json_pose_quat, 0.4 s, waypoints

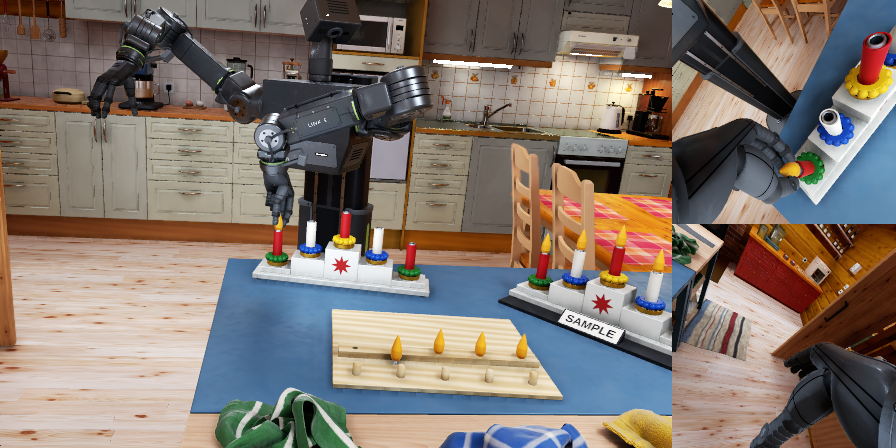R 494 -283 336, 0 0 -100, 100 0 0, 81, tips 13 -10 103, 18 89 104, 3 90 105, -11 90 102, -24 88 86. L 404 91 127, 37 4 -93, 92 11 37, 12, tips 12 -26 104, 20 -51 105, 4 -50 105, -9 -36 47, -18 -35 42. Base. Camera 1519 724 480, -88 -39 -26, -42 91 7
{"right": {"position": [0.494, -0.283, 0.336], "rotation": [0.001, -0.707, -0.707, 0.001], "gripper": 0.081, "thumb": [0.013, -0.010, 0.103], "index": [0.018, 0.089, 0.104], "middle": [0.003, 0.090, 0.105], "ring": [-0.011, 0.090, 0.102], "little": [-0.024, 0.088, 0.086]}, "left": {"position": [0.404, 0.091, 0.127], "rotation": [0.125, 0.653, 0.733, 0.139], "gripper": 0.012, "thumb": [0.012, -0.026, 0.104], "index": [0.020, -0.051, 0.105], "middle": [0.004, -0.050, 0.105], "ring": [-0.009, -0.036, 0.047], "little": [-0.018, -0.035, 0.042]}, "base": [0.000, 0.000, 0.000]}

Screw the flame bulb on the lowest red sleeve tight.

{"right": {"position": [0.493, -0.283, 0.336], "rotation": [0.000, -0.707, -0.707, 0.000]}, "left": {"position": [0.403, 0.092, 0.127], "rotation": [0.142, 0.730, 0.656, 0.130], "gripper": 0.000, "thumb": [0.012, -0.043, 0.098], "index": [0.019, -0.043, 0.102], "middle": [0.005, -0.042, 0.102], "ring": [-0.009, -0.035, 0.047], "little": [-0.018, -0.035, 0.043]}}
